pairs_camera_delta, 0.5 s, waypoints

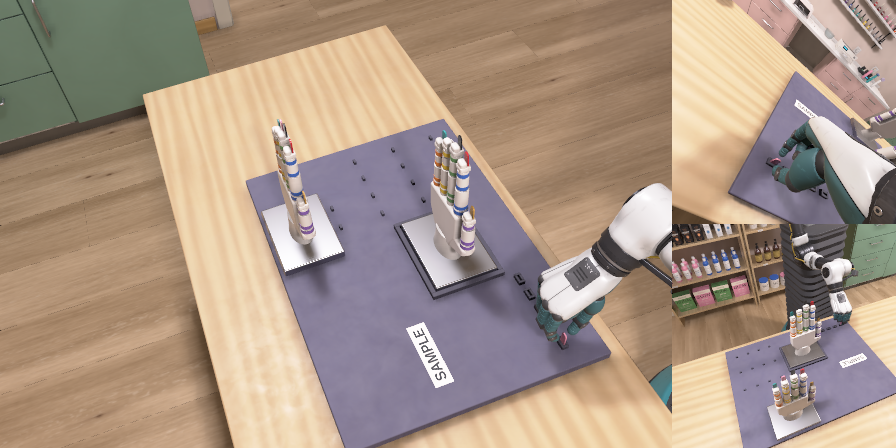R 337 159 1000, 9 64 76, -94 30 -14, 6, tips 15 32 125, 16 62 125, 6 44 74, -10 40 66, -22 39 59. Base. Camera 1783, -9 -64 -76

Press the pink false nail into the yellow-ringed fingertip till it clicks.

position x=+0 y=+0 z=+0 grip=-6 thumb thumb_x=+0 thumb_y=+11 thumb_z=+0 index index_x=+1 index_y=-11 index_z=+0 middle middle_x=+0 middle_y=+0 middle_z=+0 ring ring_x=+0 ring_y=+0 ring_z=+0 little little_x=+0 little_y=+0 little_z=+0 | base forward=+0 left=+0 turn_left=+0.0
